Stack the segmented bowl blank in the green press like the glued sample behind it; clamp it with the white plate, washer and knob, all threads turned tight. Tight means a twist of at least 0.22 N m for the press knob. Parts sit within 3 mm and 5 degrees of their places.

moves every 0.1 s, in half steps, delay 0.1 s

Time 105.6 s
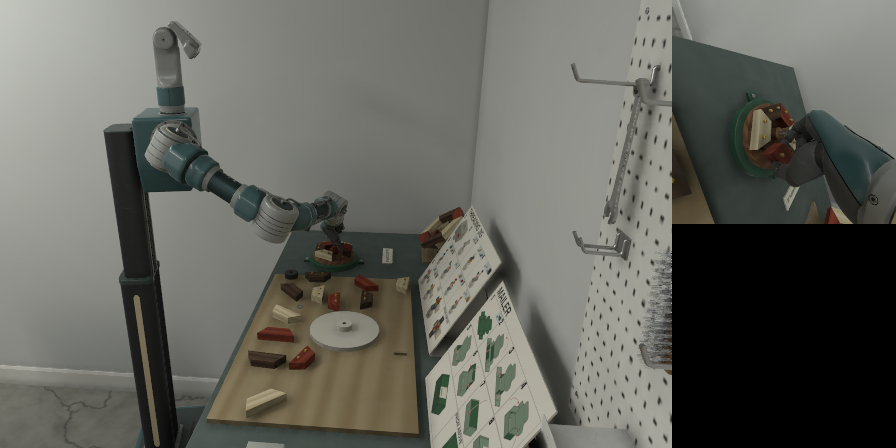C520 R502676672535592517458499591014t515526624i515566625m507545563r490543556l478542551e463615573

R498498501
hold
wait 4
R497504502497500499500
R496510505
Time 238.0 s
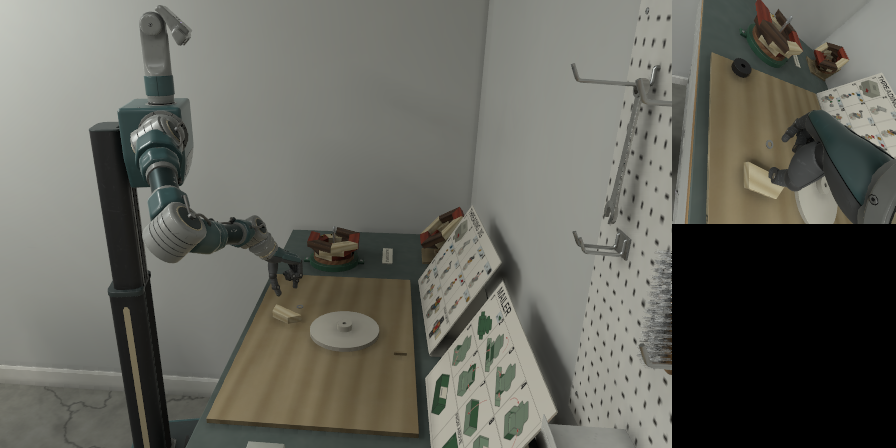C520 R467676592512599489568500573029t515516624i515577625m506544574r490540566l478539560e419597508

R494532471498494497500
R496524490499498498500
R497510499
hold
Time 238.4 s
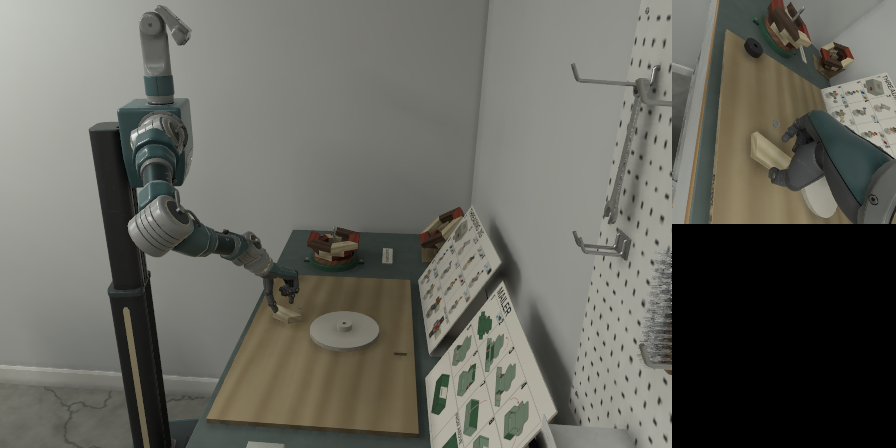C520 R465683584515598488564500577029t515516624i515577625m506544574r490540566l478539560e415594505

hold
R498512501t500503500i499498500
R498524501t500505500i499496500e506508506
R499526503t500505500i500495500
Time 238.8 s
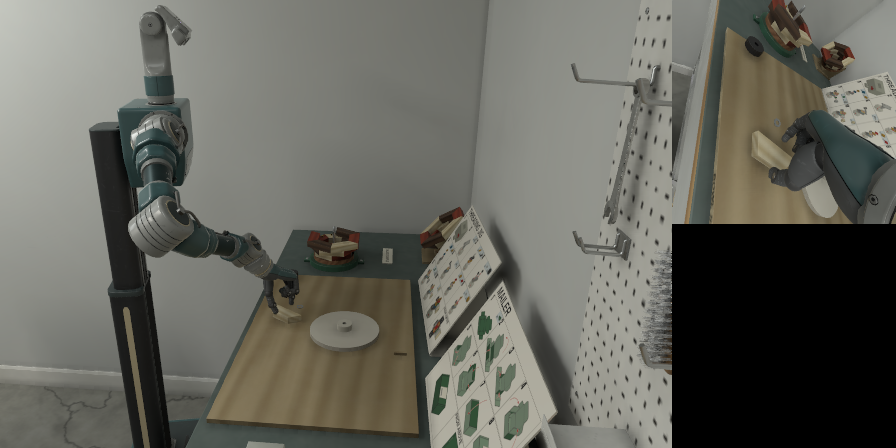C520 R465684584515598488564500577028t515517624i515576625m506544574r490540566l478539560e416595505

R501520502499498498500t500505500i500495500
R497514502t500504500i500495500
R497506502t500504500i500495500
Rt500504500i500498500
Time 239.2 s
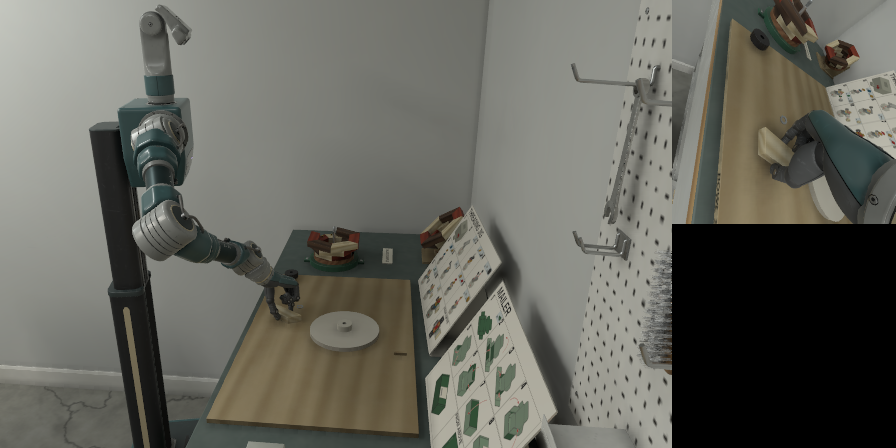C520 R465689584515598488563500577020t515523624i515571625m506544574r490540566l478539560e416597507

Rt500504499i500496499
Rt501509498i502490498m500500498r500500497l501501498
Rt501515496i502484496m500500497
R498496501m500500497r500500497l501500497
R498484501t501516496i502484496m500500497r500500497l501500497
